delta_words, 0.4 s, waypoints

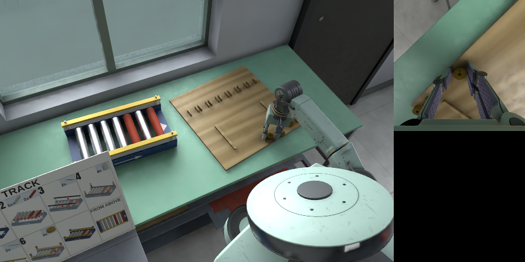R 347 1054 745, 0 100 0, -98 0 19, 35. Base. Camera 1083, 4 81 58, 100 -5 0

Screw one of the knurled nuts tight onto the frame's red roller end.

R right 0 tipaway 0 close 21 B500500500
